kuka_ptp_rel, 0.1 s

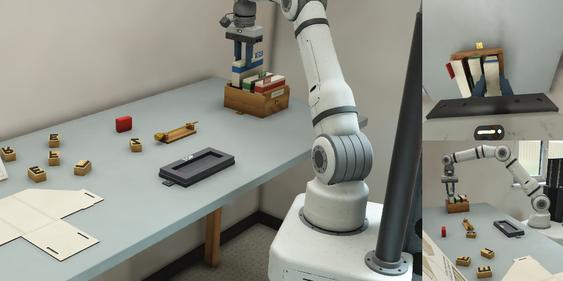R joints 50 34 67 -3 77 60, 454 -492 146, -3 -5 -100, 94 -33 -1, 29. Torso joints 324. Camera -70 1293 643, 30 -87 -38, -94 -34 4

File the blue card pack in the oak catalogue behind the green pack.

PTP_REL {A1 0.01, A2 -0.03, A3 0.17, A4 0.00, A5 -0.14, A6 -0.01}
GRIP(19.0)
